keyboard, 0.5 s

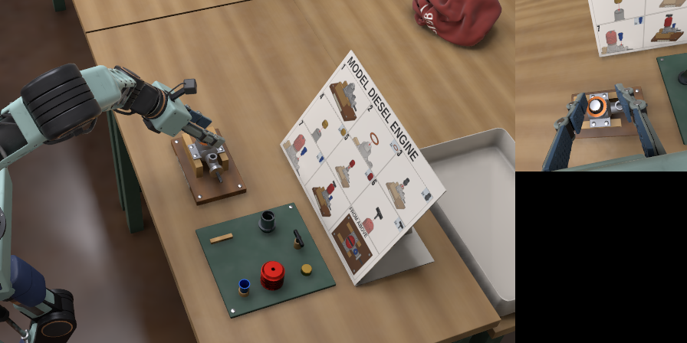R -49 1246 1162, 58 75 32, 49 0 -87, 53. Base. Camera 1382, 4 76 64, 100 -5 0

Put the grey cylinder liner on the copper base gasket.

> d67 f7 s87 e9 l2
